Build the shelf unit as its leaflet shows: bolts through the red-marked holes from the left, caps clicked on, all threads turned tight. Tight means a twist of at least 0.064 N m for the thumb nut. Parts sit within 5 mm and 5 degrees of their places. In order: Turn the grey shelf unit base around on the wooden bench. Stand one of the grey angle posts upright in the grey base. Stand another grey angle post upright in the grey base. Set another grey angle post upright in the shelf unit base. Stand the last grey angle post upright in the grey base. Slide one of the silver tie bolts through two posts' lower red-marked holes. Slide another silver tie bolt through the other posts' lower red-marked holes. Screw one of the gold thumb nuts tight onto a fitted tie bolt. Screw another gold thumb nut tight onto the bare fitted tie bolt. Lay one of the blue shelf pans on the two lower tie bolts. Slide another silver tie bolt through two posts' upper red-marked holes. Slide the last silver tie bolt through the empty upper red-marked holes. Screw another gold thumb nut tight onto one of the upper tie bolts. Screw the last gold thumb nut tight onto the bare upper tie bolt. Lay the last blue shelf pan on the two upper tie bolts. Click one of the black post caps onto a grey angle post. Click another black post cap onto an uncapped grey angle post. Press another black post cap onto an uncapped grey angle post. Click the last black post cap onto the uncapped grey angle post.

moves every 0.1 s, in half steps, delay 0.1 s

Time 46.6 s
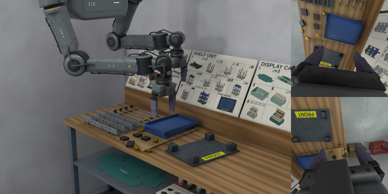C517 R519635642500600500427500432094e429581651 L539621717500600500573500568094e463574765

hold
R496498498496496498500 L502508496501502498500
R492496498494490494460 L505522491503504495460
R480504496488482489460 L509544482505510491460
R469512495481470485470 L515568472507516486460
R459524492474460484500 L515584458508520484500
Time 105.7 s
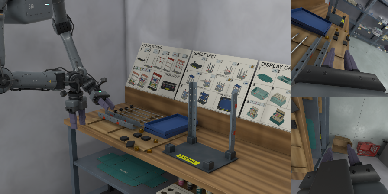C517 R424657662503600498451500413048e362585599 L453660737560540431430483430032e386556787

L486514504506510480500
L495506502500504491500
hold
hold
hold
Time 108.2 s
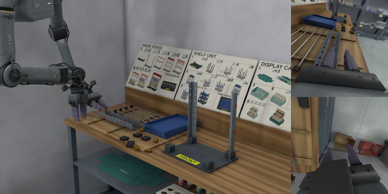C517 R422657687503600499457500410048e365585620 L441670765564534432427500431032e378566799

hold
L501512503
L500526504
L499532502
L499532502
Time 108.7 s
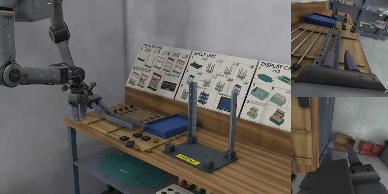C517 R422657687503600499457500410048e365585620 L441674766564534432427500431032e380570794

L501528503
L502522501
L501514498
hold
hold
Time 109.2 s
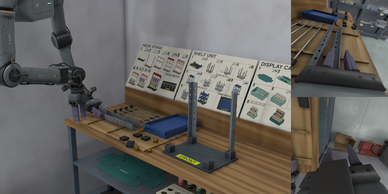C517 R422657687503600499457500410048e365585620 L441679766564534432427500431032e384575786

hold
L499500502500500500468
hold
hold
hold
hold
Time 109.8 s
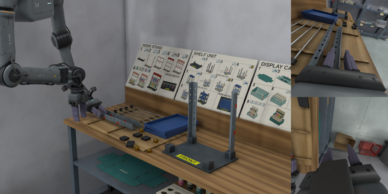C517 R422657687503600499457500410048e365585620 L441679767564534432427500431022e385575786

hold
hold
hold
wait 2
L502484501506500506500
L504464500512500511500
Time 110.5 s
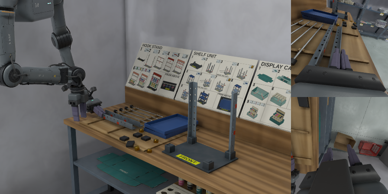C517 R422657687503600499457500410048e365585620 L441678766564537432427500431007e383572791

L504448502517500516500
L506440494518500517500e506408600
L505436491517500518500
L511428488522500523500
L517416480527502526500
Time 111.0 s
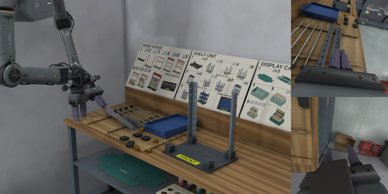C517 R422657687503600499457500410048e365585620 L442664765557557441428500431007e382552813

L525412470532502530500
L530412464532500533500
L535410460531500532500
L536410458528502528500
L534406461524502524500
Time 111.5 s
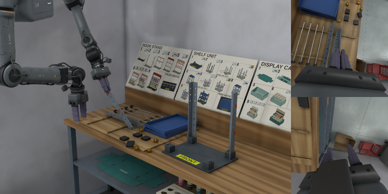C517 R422657688503600499457500410048e365585620 L450640757535586463427500431007e397525827

L532402465519500519500
L527404474514496516500
L520412479508488515500
L513434489498472517500
L507462495489454521500
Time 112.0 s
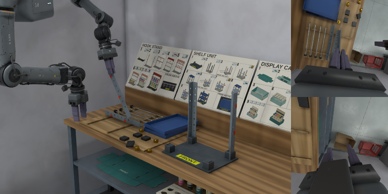C517 R422657687503600499457500410048e365585620 L456614750521595477432498427007e406521826

L503480499485444524500
L504486502486442522500
L503488504488442523500
L501488503488442523500
L501488503490442524500
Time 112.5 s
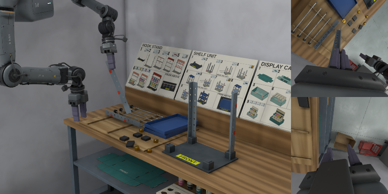C517 R422657687503600499457500410048e365585620 L457609750512596475482477404007e408520826

L499488506491442522500
L499488506492440523500
L497490505492442523500
L498490504492442523500
L496490507494442524500
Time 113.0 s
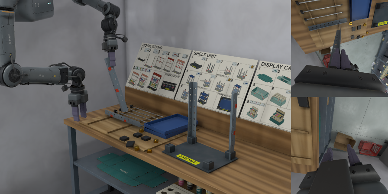C517 R422657687503600499457500410048e365585620 L456606752506596472541472413007e408519826

L497490505497442523500
L497490505497440523500
L495490504497440523500
L494490506497442523500
L495492504498444521500
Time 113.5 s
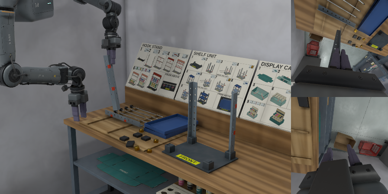C517 R422657687503600499457500410048e365585620 L455603754500595470589486456007e408516827

L497492505500446522500
L496494503500456518500
L497498501501472512500
L498500499499486506500
L501498498498494504500
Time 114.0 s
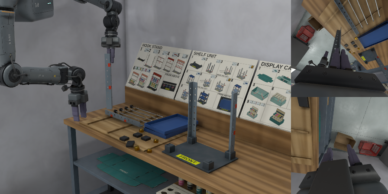C517 R422657687503600499457500410048e365585620 L454602754497595469599500489007e408516827

hold
hold
L500500500
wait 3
L498500499
hold
hold
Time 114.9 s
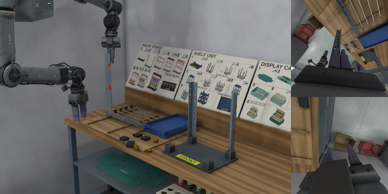C517 R422657687503600499457500410048e365585620 L454602754497595469600500490007e408516827

hold
B503499497
B510499490
B519499481
B528498472
B537496464
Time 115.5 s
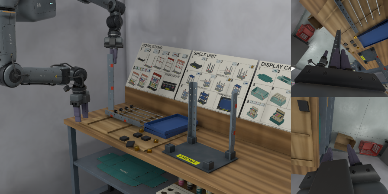C517 R427657684503600499454500411048e369585618 L462602749495595469599500486007e423516823

B544495457
B551494451
B556494445
B560493440
B564492437
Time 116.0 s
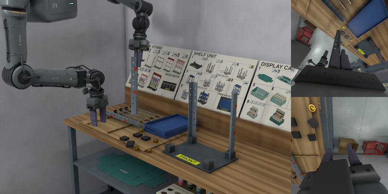C517 R449657667503600498440500420048e380585612 L494602726490595470595500470007e464516806

B566492435
B567492434
B567491434
B565491436
B562492438
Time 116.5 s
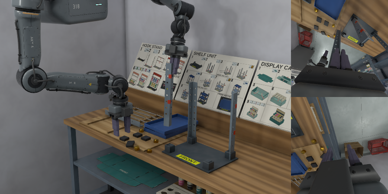C517 R479657632502600497420500440048e399585597 L539602676483595474584500445007e537516757

B559493442
B554494447
B548495453
B540496460
B533497467
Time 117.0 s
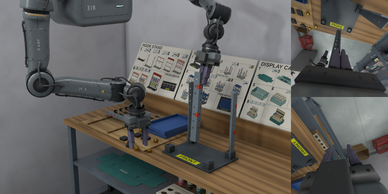C517 R494657603502600497410500456048e407585586 L560602635478595478572500430007e570516720

B525498475
B516499484
L499500502 B507499493
hold
hold
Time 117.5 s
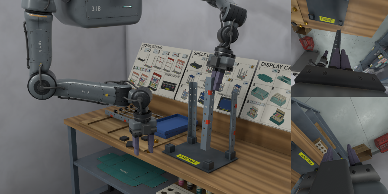C517 R498657590502600497407500464048e410585580 L567602616476595480565500424007e584516700

hold
hold
hold
L503510499502502496500
L505520498504502493500
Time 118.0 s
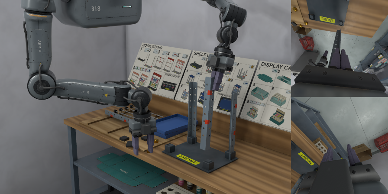C517 R498657590502600497407500464048e410585580 L567602616476595480566500424007e584516701

L505524498504502493500
L505526498503502495500
L503524499
L500518500
L500510500
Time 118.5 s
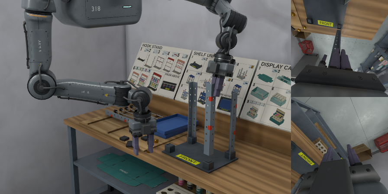C517 R498657590502600497407500464048e410585580 L568609616481597483564499423007e583523698

hold
hold
hold
hold
L502508501502502501500
L502516501
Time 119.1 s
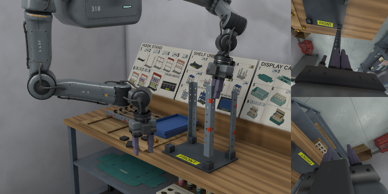C517 R498657590502600497407500464048e410585580 L568611616480597484564500423007e583525698

L500518500
L499518502501500498500
L500518500
L500516500
L502514501
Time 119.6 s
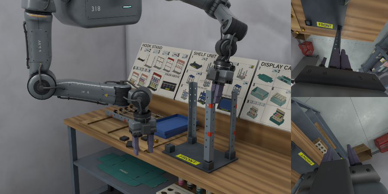C517 R498657590502600497407500464048e410585580 L568616616481597484563500423007e582528697

L502514501
hold
hold
L495512502
hold
L495510502
